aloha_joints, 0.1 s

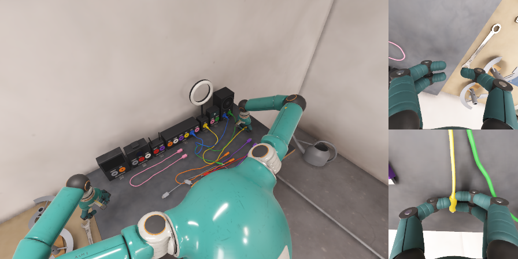R joints 88 97 -95 96 88 -60 12, 442 -538 -1, 4 -18 -98, 99 16 1, 5, tips 0 -12 128, 12 11 128, -12 10 130. L joints 103 112 -84 129 96 -77 -25, 378 396 146, 11 6 -99, -42 91 1, 24, tips 0 21 130, 12 -20 131, -12 -20 131. Torso joints 427. Base. Camera -185 217 994, 60 -35 -72, -56 -83 -6
[1.805, 1.956, -1.459, 2.249, 1.683, -1.341, -0.442, 0.19, 0.000, 0.021, 0.130, 0.012, -0.020, 0.131, -0.012, -0.020, 0.131, 1.531, 1.698, -1.658, 1.679, 1.537, -1.043, 0.215, 0.04, 0.000, -0.012, 0.128, 0.012, 0.011, 0.128, -0.012, 0.010, 0.130, 0.427, 0.000, 0.000, 0.000]

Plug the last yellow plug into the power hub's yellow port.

[1.806, 1.956, -1.458, 2.250, 1.683, -1.343, -0.441, 0.20, 0.000, 0.021, 0.130, 0.012, -0.020, 0.131, -0.012, -0.020, 0.131, 1.531, 1.699, -1.659, 1.684, 1.533, -1.048, 0.219, 0.00, 0.000, 0.004, 0.117, 0.012, -0.003, 0.122, -0.012, -0.006, 0.121, 0.427, 0.000, 0.000, 0.000]
